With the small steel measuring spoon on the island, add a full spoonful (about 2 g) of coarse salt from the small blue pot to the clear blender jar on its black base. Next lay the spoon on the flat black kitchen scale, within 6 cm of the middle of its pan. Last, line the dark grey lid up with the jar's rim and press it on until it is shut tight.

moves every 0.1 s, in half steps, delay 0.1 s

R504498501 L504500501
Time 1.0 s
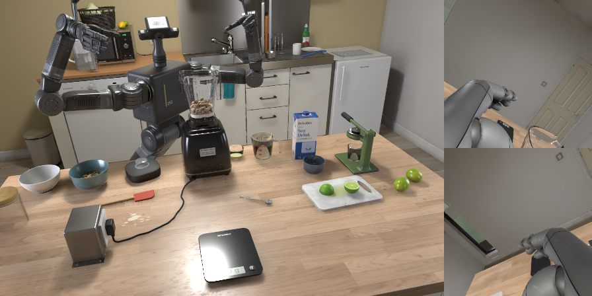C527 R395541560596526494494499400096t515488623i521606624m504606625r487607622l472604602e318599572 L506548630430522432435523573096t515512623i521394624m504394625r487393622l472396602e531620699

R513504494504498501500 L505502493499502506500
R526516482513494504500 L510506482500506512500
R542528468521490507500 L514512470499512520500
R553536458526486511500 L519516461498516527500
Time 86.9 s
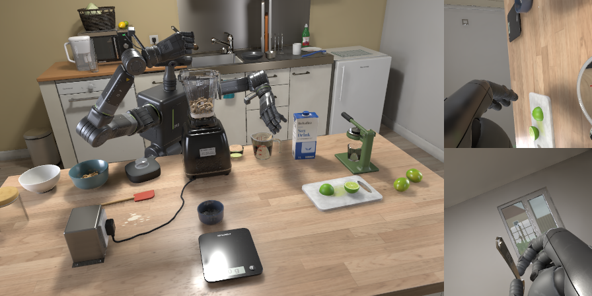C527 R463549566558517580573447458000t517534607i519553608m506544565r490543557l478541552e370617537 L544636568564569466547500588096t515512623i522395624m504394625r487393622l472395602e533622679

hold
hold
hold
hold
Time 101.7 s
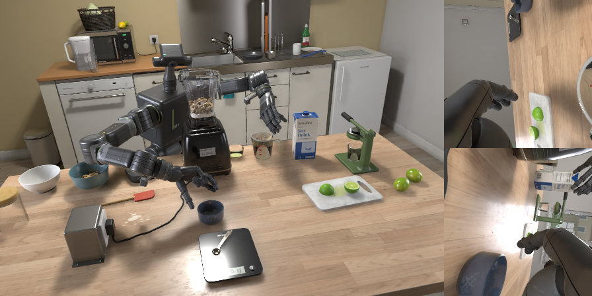C527 R470659484562563453560500580096t515488623i524606624m506606625r490540566l479539560e368634535 L544636568564569466547500588096t515512623i522395624m504394625r487393622l472395602e533622680

hold
hold
hold
hold
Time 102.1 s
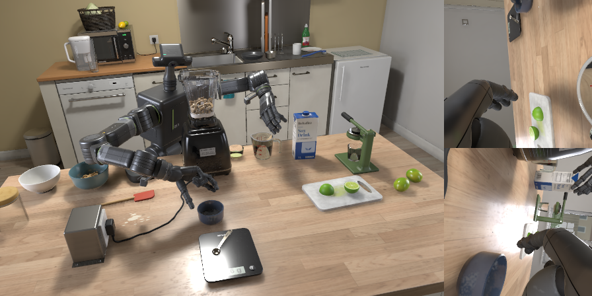C527 R470659484562563453560500580096t515488623i524606624m506606625r490540566l479539560e368634535 L544636568564569466547500588096t515512623i522395624m504394625r487393622l472395602e533622680

hold
hold
hold
hold
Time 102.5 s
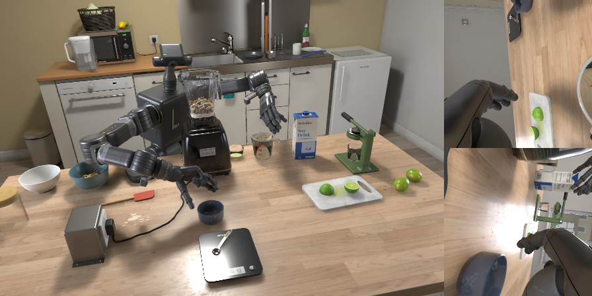C527 R470659484562563453560500580096t515488623i524606624m506606625r490540566l479539560e368634535 L544636568564569466547500588096t515512623i522395624m504394625r487393622l472395602e533622680

hold
hold
hold
hold
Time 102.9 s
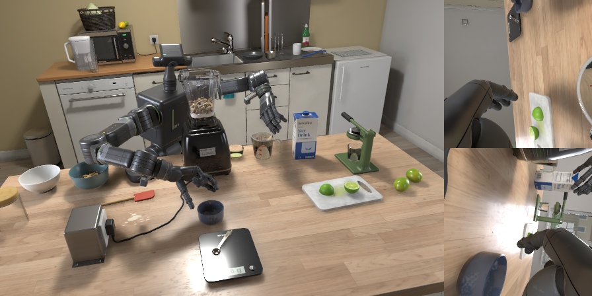C527 R470659484562563453560500580096t515488623i524606624m506606625r490540566l479539560e368634535 L544636568564569466547500588096t515512623i522395624m504394625r487393622l472395602e533622680

hold
hold
hold
hold
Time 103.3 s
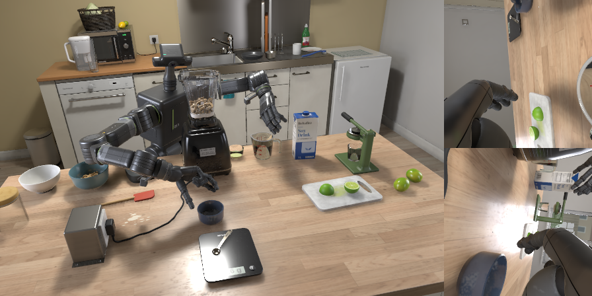C527 R470659484562563453560500580096t515488623i524606624m506606625r490540566l479539560e368634535 L544636568564569466547500588096t515512623i522395624m504394625r487393622l472395602e533622680

hold
hold
hold
hold
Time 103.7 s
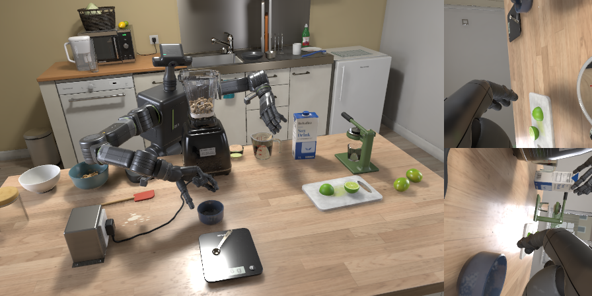C527 R470659484562563453560500580096t515488623i524606624m506606625r490540566l479539560e368634535 L544636568564569466547500588096t515512623i522395624m504394625r487393622l472395602e533622680

hold
hold
hold
R500500502
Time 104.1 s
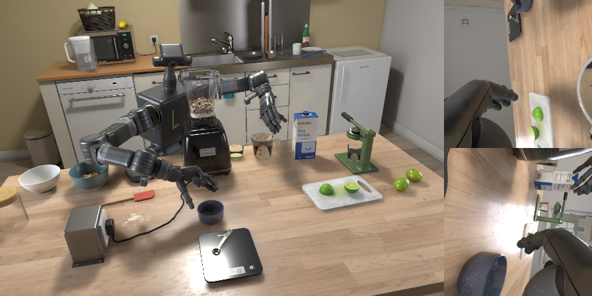C527 R470659484562563453560500580096t515488623i524606624m506606625r490540566l479539560e368634535 L544636568564569466547500588096t515512623i522395624m504394625r487393622l472395602e533622680

R506512497
R511526490e519498493
R515532490
R513530490
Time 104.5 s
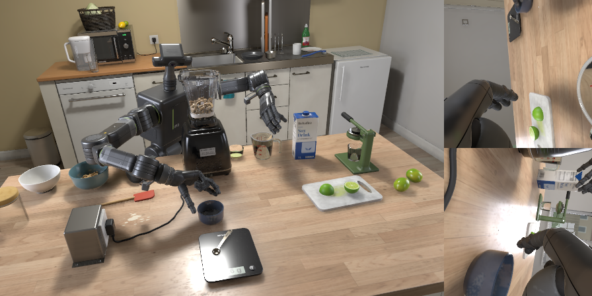C527 R471663482562563453560500580096t515488623i524606624m506606625r490540566l479539560e370634534 L544635568564569466547500588096t515512623i522395624m504394625r487393622l472395602e533622680

R509528495
R505518495
R504512499
R504508501
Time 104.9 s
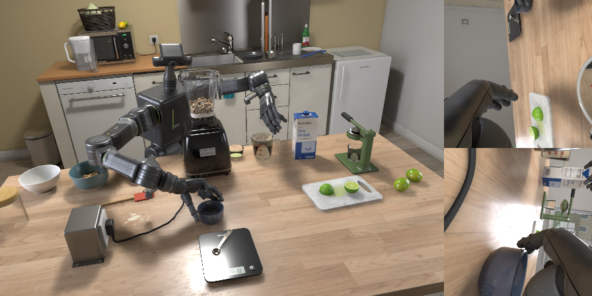C527 R473668481562563453560500580096t515488623i524606624m506606625r490540566l479539560e373636533 L544636568564569466547500588096t515512623i522395624m504394625r487393622l472395602e533622680

R502502502
R500498502
hold
Rt500502501i500497501m500497500
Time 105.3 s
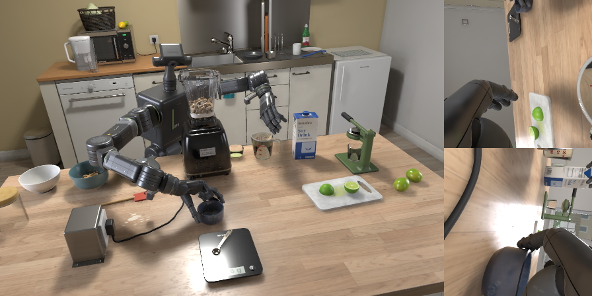C527 R474670480562563453560500580096t515488623i524606624m506606625r490540566l479539560e374636533 L544636568564569466547500588096t515512623i522395624m504394625r487393622l472395602e533622680

Rt500508501i500492501m500492500
Rt500511501i500489501m500488500
Rt500511501i500491500m500494500
Rt500508503i500500501m500499501r500500499l500500499
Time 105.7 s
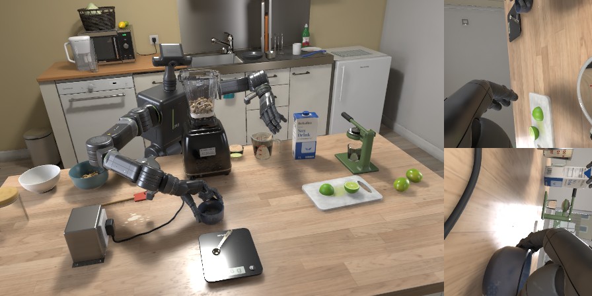C527 R474670480562563453560500580091t515493623i524597625m506599625r490540566l479539560e374636533 L544635568564569466547500588096t515512623i522395624m504394625r487393622l472395602e533622680

Rt500518503i499494502m500492500r500500497l500500498
Rt500525501i499488503m500486500l500500497
Rm500485500r500500497
Rt499523500i499487501m500484499r500500497l501501497
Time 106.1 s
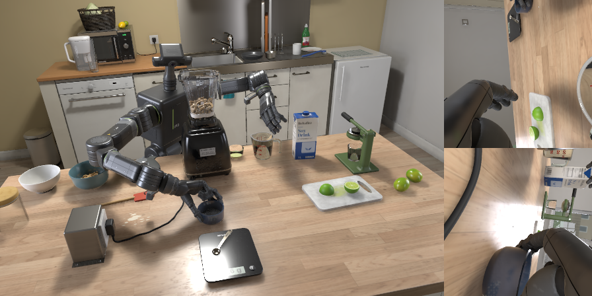C527 R474670480562563453560500580081t516501626i523596627m506598626r490540564l479539558e374636533 L544636568564569466547500588096t515512623i522395624m504394625r487393622l472395602e533622680

R499490504t499523500r500500497
R498480502t499524500r500500497l501501498
R500472502m500486499r500500497l500500498
R501470504
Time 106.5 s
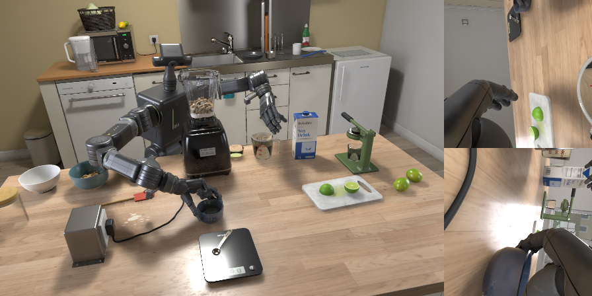C527 R474668480562563454560500580080t516500626i523594627m506596626r491540560l479540554e374636533 L544636568564569466547500588096t515512623i522395624m504394625r487393622l472395602e533622680

R499472504r500501497l500500498
R499478504
hold
Rt498524500i500489501r499501499l500501499
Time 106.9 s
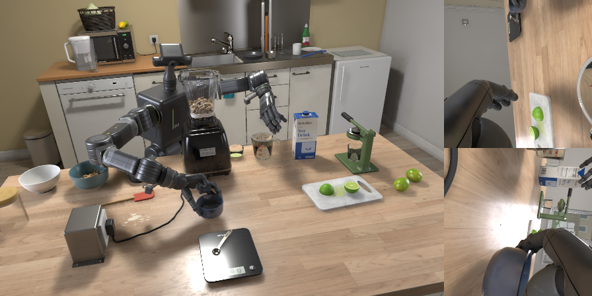C527 R474664480562563453560500580080t516501626i523594627m506596626r491541557l479540552e374635533 L544635568564569466547500588096t515512623i522395624m504394625r487393622l472395602e533622680

hold
hold
Rr500502499l500501499
hold
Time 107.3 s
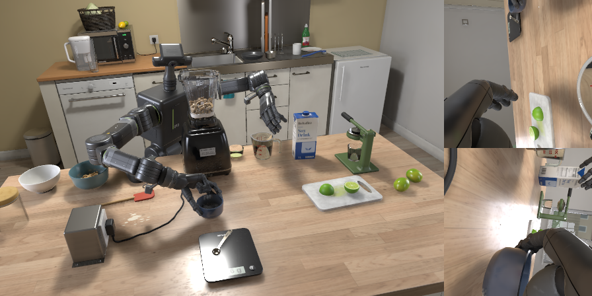C527 R474664480562563453560500580080t514501626i524594627m506596626r490542556l478541551e374634533 L544636568564569466547500588096t515512623i522395624m504394625r487393622l472395602e533622680

R500494502
hold
hold
hold
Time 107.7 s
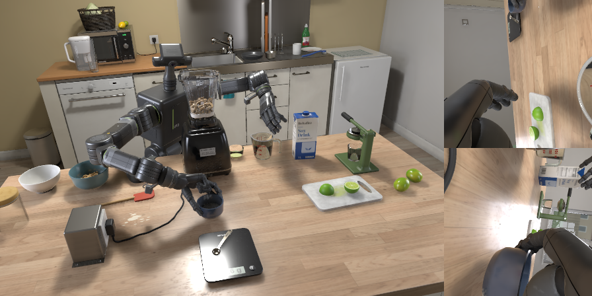C527 R474664480562563453560500580080t514501626i524594627m506596626r490543556l478542551e374634533 L544636568564569466547500588096t515512623i522395624m504394625r487393622l472395602e533622680

Rt501524500i499489501
hold
hold
hold
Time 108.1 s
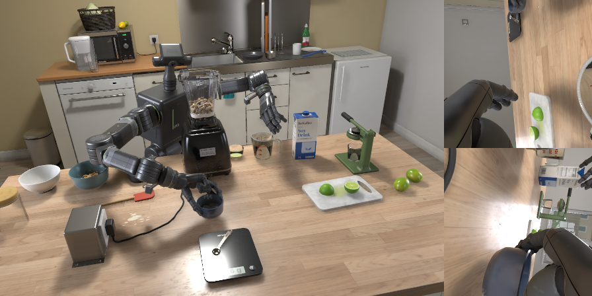C527 R474664480562563453560500580080t515501626i524594627m506596626r490543556l478542551e374634533 L544636568564569466547500588096t515512623i522395624m504394625r487393622l472395602e533622680

hold
hold
hold
hold
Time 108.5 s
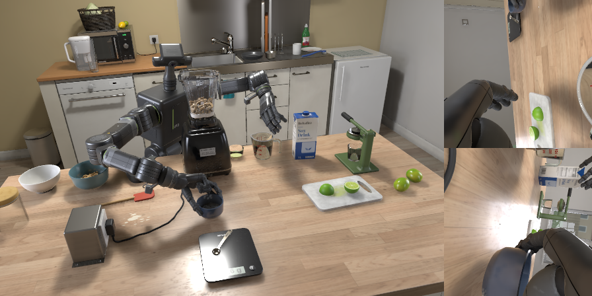C527 R474664480562563453560500580080t515501626i524594627m506596626r490543556l478542551e374634533 L544636568564569466547500588096t515512623i522395624m504394625r487393622l472395602e533622680

hold
hold
hold
hold
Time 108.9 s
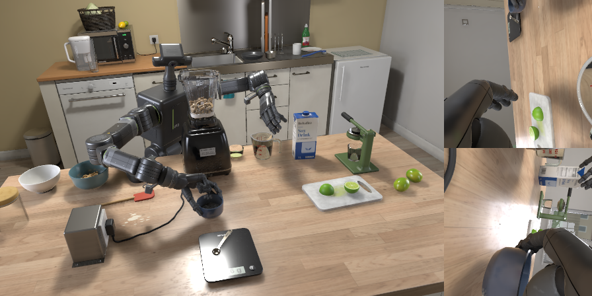C527 R474664480562563453560500580080t515501626i524594627m506596626r490543556l478542551e374634533 L544636568564569466547500588096t515512623i522395624m504394625r487393622l472395602e533622680

hold
hold
hold
hold
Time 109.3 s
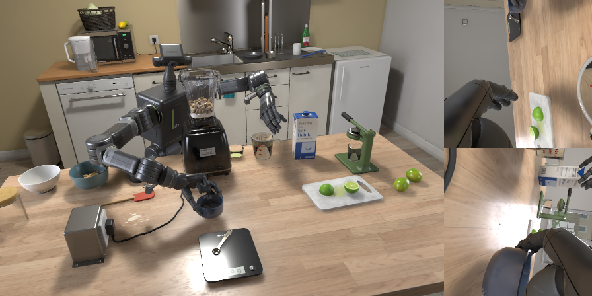C527 R474664480562563453560500580080t515501626i524594627m506596626r490543556l478542551e374634533 L544636568564569466547500588096t515512623i522395624m504394625r487393622l472395602e533622680

hold
hold
hold
hold
